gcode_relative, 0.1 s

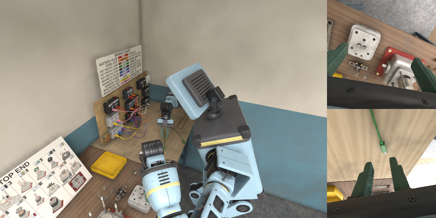R 379 -159 88, -6 45 -89, -99 -12 1, 29. L 340 336 228, 0 0 -100, -1 100 0, 110. Base. Camera 229 747 870, 15 -84 -52, -98 -20 4

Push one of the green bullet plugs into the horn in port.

T1 G91 G1 X-2.8 Y2.1 Z-7.3 A-0.1 B0.2 C0.7 S28.7
